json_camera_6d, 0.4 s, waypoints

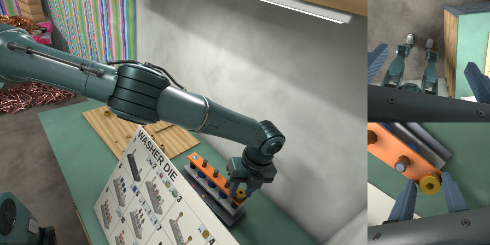R 159 196 623, -12 78 62, 99 6 12, 37. L -702 -345 619, -12 78 62, 94 -11 33, 110. Base. Camera 637, 12 -78 -62
{"right": {"position": [0.159, 0.196, 0.623], "rotation": [-0.058, -0.627, 0.777, 0.991, 0.059, 0.121], "gripper": 0.037}, "left": {"position": [-0.702, -0.345, 0.619], "rotation": [-0.328, -0.616, 0.716, 0.937, -0.115, 0.330], "gripper": 0.110}, "base": [0.000, 0.000, 0.000]}

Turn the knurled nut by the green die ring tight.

{"right": {"position": [0.159, 0.197, 0.623], "rotation": [-0.813, -0.437, 0.385, 0.568, -0.454, 0.686], "gripper": 0.037}, "left": {"position": [-0.703, -0.345, 0.620], "rotation": [-0.329, -0.616, 0.716, 0.937, -0.115, 0.331], "gripper": 0.110}, "base": [0.000, 0.000, 0.000]}
